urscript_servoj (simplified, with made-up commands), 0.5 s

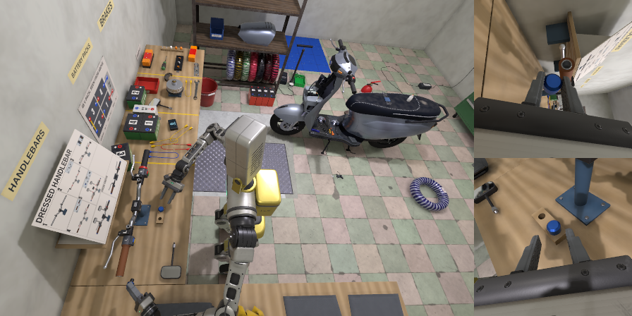R joints 33 52 -63 114 -121 29 -8, 427 -75 71, 42 70 -57, 86 -51 0, 42. L joints 14 58 -27 70 -10 52 -47, 519 360 132, 71 -71 0, -26 -26 93, 28. Torso joints 460. Base. Camera 201 466 1353, -12 -54 -83, -99 4 12
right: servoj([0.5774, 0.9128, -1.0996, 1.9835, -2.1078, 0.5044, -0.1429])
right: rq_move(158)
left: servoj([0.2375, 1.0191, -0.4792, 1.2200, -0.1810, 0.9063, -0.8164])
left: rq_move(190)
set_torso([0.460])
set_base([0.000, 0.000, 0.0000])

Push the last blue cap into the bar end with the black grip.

right: servoj([0.5798, 0.9127, -1.1015, 1.9803, -2.1000, 0.5026, -0.1494])
left: servoj([0.2946, 0.9285, -0.4464, 1.1863, -0.0637, 0.8082, -0.6597])
left: rq_move(255)
set_base([0.000, 0.000, -0.0005])
